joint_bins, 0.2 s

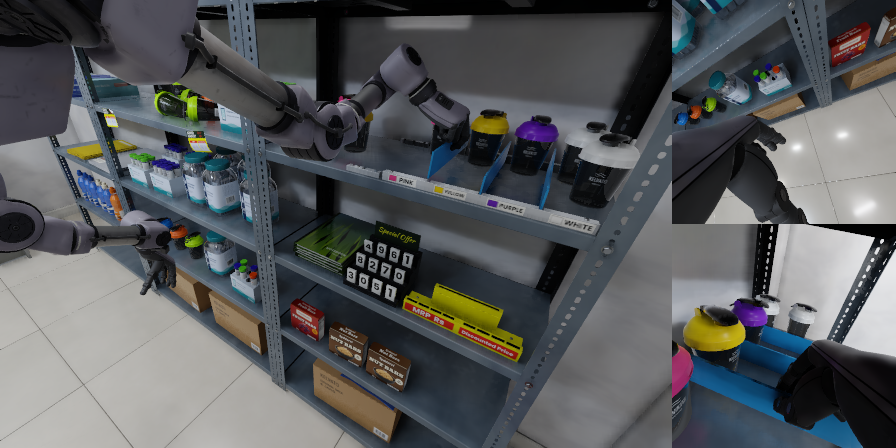R joints 53 9 51 -38 -87 98, 681 -494 1330, 36 -15 -92, -21 -98 8, 0, tips 15 40 123, 21 53 125, 5 53 124, -12 43 56, -28 40 50. L joints 0 -3 63 -11 -56 14, 330 263 858, -50 0 -87, -85 -18 49, 96, tips 15 12 123, 26 -105 124, 5 -106 125, -16 -106 122, -40 -102 103. Torso joints 762. Base. Camera -137 -516 1529, 80 32 -50, 39 -92 3

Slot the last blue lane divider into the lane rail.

131 128 123 128 127 129 0 128 128 128 128 128 128 128 128 128 128 128 128 128 128 128 128 128 128 128 128 128 255 128 128 128 128 128 128 128 128 128 128 128 128 128 128 128 128 128 128 128
